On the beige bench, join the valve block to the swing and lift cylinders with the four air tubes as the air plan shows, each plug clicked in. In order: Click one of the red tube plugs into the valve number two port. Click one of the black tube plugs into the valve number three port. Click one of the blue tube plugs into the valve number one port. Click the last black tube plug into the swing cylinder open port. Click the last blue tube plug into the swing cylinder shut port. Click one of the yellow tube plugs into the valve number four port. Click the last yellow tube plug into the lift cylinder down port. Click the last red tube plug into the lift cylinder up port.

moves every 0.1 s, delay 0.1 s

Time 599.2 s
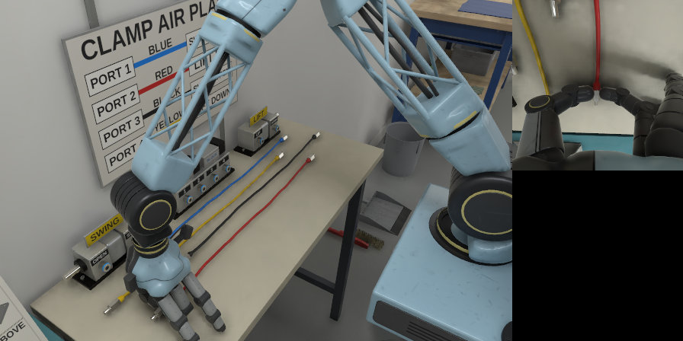C536 R456681378500600500583500444007t500482658i530615664m500513660r470617664e521527423

R505476503497505499500
R506472503493514498500t500507496i500497502m500489494r500504497
R507473505489525497500
R507474507485534496500t500508496i500497502m500488493r500503497
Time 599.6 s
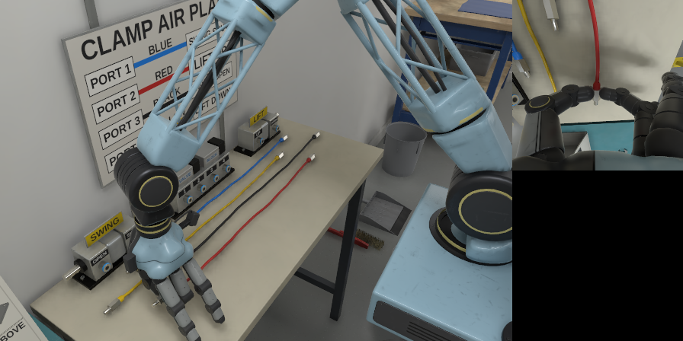C536 R458671379501600494574495433007t500482658i530612667m500513660r470613667e528522426

R508474509482539496500
R509476511481539496500t500509495i500497502m500486492r500501499
R509478513482537496500
R509481515483535496500t500510495i500497502m500485492r500503498
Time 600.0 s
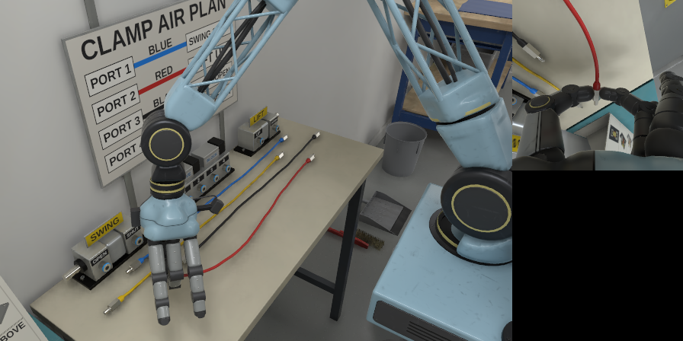C536 R461660382496596471529473408007t500482658i530609669m500513660r470611668e541517436

R509484517483534496500
R510487519484533497500t500511494i500496502m500484490r500502498
R510491522485531497500e532497524
R510494524485529497500t500511493i500497502m500482489r500499500e530498521
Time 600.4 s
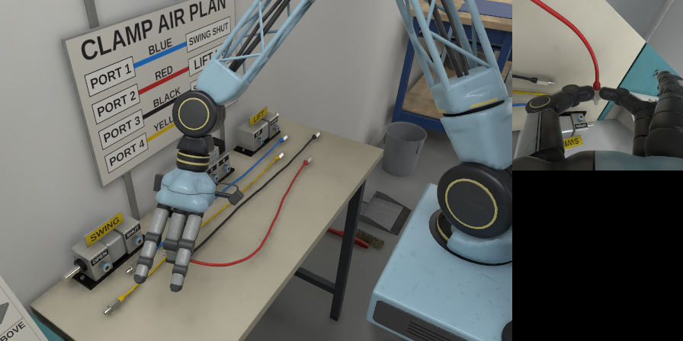C536 R464654389482588456482453413007t500483658i530606671m500513660r470613667e555514446

R510498530487525498500t500512493i500497502m500481489r500495503e528499519
R513503543493515499500m500481488r500493505
R515507555t500513492i500497502m500480487r500492505
R515511560
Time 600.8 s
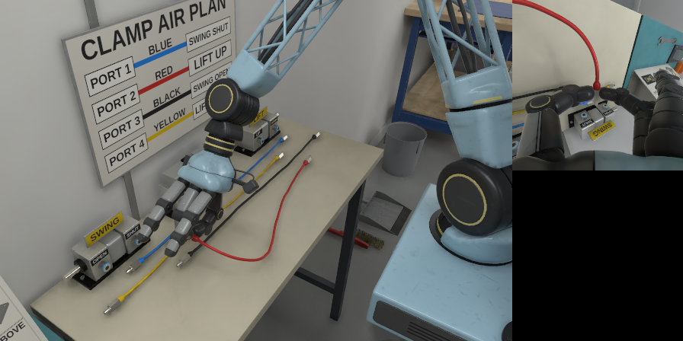C536 R468653400470582451458443429007t500483658i530603672m500512661r470609669e567513453

R515513561499500499500i500497501m500479486
R514513560t500514491m500478486r500496502
R514514560
R514515560t500515491i500497501m500477485r500495502e513512521
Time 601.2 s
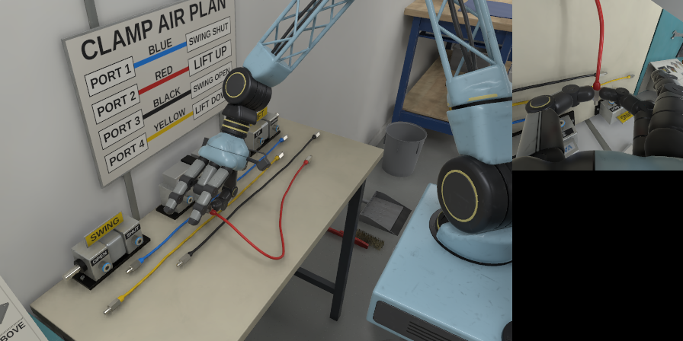C536 R475658429470581450458442430007t500483658i530599674m500512660r470603673e576518465

R514516557t500515490i500497502m500476484r500495502
R511518549
R506521539i500497501r500496502
R497521527
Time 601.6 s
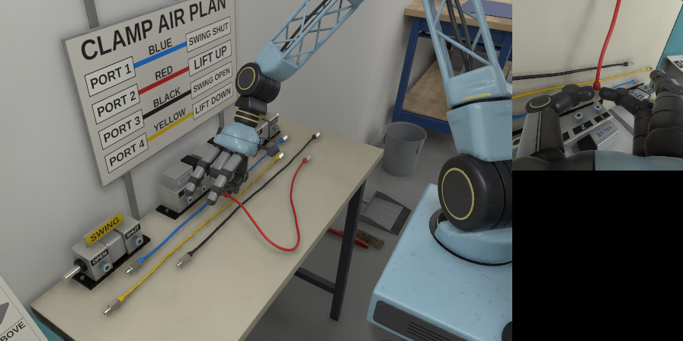C536 R480665451470581450458442431006t500483658i530597676m500512660r470597675e581524475

R491519516
R491514509
R493508504501500500500
hold
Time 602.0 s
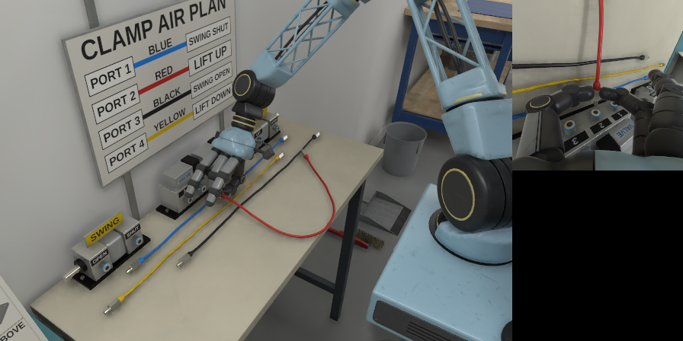C536 R478673457470581450458442430006t500483658i530594676m500512660r470595676e578532482

hold
R500500500
hold
hold
R498499501
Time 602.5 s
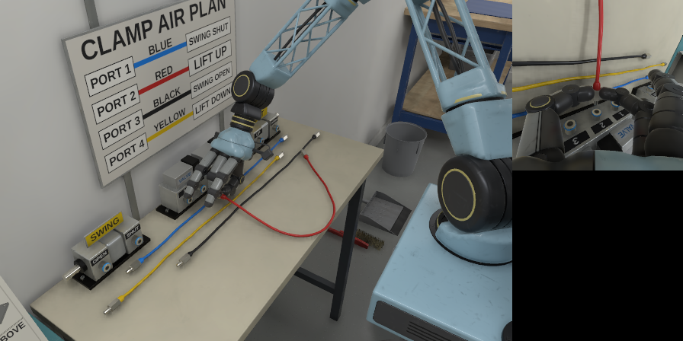C536 R477673458470582451458442430006t500483658i530594676m500512660r470595676e577532482

R495498502
R494498503500499499500
R494498503
R495499503
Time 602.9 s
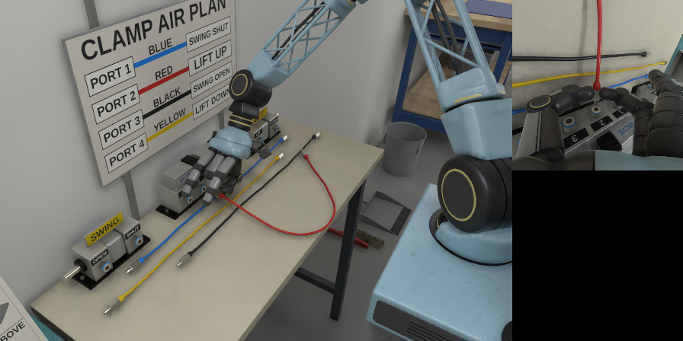C536 R476672458471582451458443430006t500483658i530594676m500512660r470595676e576532482

R495499503
R495500502
R496501501
R497502500
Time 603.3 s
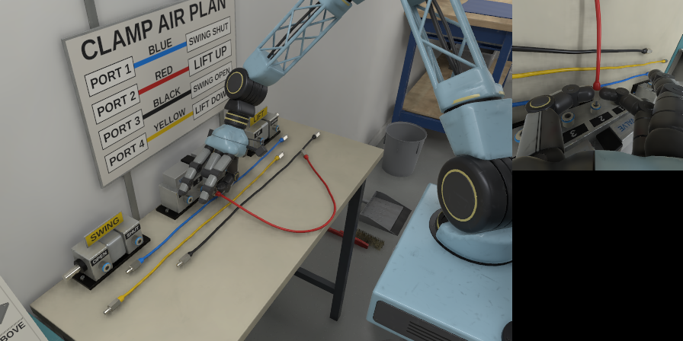C536 R473672460471582450458443430006t500483658i530594676m500512660r470595676e574533482

R496501501
R496500502
R496499503
hold
